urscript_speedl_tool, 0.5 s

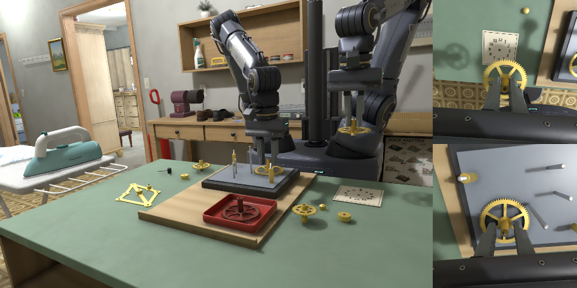R 126 244 811, 0 100 0, -85 0 53, 26. L 316 131 704, 0 100 0, -85 0 53, 11. Base. Camera 311, -2 22 97, 100 8 0

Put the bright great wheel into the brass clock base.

speedl(in_tool([-0.002, 0.003, -0.118, 0.00, 0.00, 0.00]), a=5) # right
rq_move(194) # right
speedl(in_tool([0.001, 0.002, 0.000, 0.00, 0.00, 0.00]), a=5) # left
rq_move(254) # left
set_base([0.000, 0.000, 0.000])
